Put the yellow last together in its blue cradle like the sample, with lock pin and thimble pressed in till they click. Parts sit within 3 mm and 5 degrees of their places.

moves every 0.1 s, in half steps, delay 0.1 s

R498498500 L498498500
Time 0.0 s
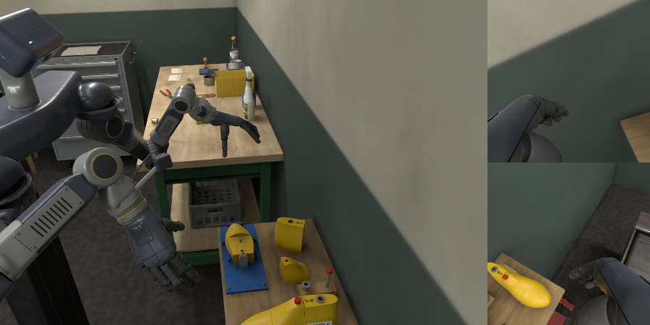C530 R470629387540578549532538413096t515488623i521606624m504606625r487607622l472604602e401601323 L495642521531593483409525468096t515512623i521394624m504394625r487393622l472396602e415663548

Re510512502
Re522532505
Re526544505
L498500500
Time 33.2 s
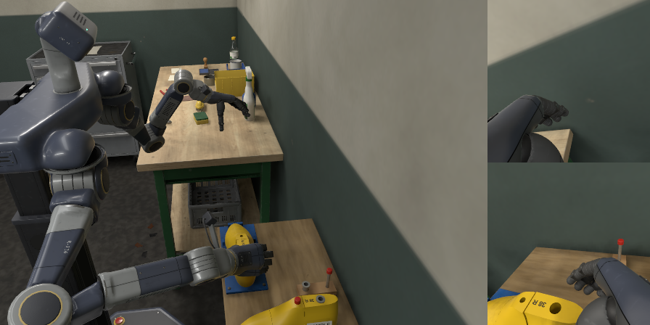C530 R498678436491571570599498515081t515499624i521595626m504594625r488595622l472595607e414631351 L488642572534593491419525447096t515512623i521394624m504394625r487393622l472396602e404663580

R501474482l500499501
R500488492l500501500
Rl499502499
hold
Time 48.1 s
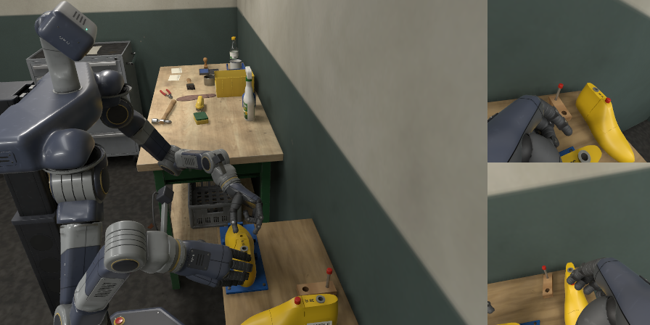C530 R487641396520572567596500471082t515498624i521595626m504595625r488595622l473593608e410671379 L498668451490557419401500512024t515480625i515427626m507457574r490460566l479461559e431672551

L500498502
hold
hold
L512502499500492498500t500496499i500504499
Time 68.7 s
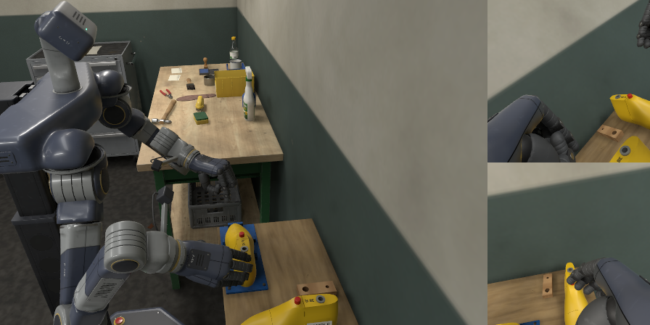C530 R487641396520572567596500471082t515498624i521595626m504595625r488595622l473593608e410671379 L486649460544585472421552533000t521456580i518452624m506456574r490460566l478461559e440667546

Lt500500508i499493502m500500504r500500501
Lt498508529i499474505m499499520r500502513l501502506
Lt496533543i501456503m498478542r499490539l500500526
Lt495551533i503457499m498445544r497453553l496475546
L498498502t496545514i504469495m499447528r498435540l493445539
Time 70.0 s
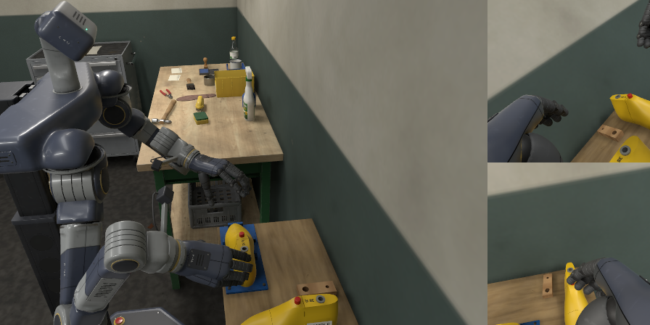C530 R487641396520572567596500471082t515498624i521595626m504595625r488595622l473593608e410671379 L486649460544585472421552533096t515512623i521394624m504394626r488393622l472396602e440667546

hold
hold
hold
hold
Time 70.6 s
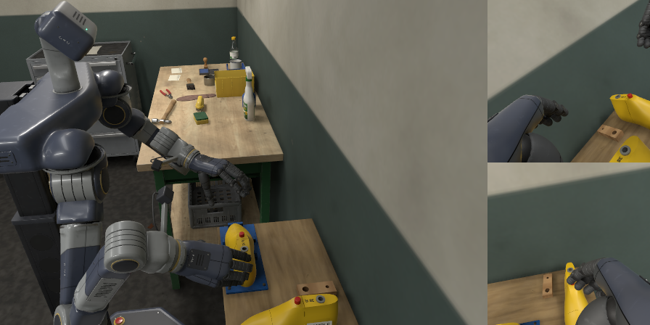C530 R487641396520572567596500471082t515498624i521595626m504595625r488595622l473593608e410671379 L486649460544585472421552533096t515512623i521394624m504394626r488393622l472396602e440667546

hold
hold
hold
hold
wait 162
done
